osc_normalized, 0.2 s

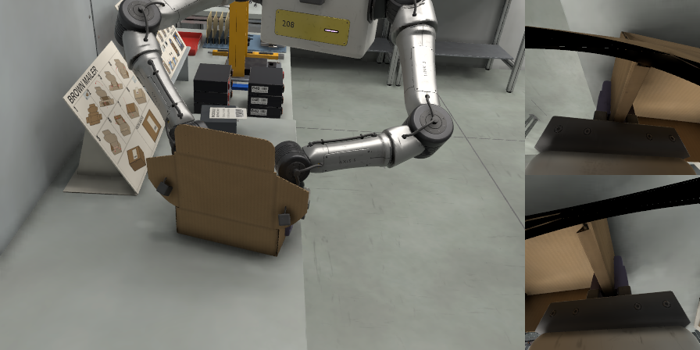R 550 -128 39, 1 0 -100, 8 -100 0, 9. L 532 107 31, 0 0 -100, 8 -100 0, 9. Base. Camera 1438 373 762, -80 -29 -53, -37 93 5

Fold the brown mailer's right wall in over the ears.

[-0.006, -0.003, -0.052, 0.006, 0.002, -0.001, 0.83, -0.003, -0.002, 0.001, 0.000, 0.000, 0.000, 0.82, 0.000, 0.000, 0.000]
